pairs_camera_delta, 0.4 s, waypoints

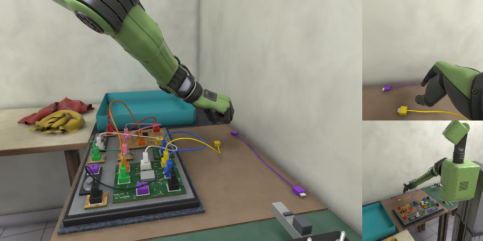R 128 0 768, 26 68 69, 95 -6 -31, 16, tips 15 25 125, 15 68 125, 7 44 74, -10 40 66. Base. Camera 359, -1 -95 -32

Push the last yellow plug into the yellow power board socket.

position x=+1 y=+23 z=+8 rotation rx=+7.7 ry=-24.8 rz=-1.7 grip=-1 thumb thumb_x=+0 thumb_y=+0 thumb_z=+0 index index_x=+0 index_y=+0 index_z=+0 middle middle_x=+0 middle_y=+0 middle_z=+0 ring ring_x=+0 ring_y=+0 ring_z=+0 | base forward=+0 left=+0 turn_left=+0.0
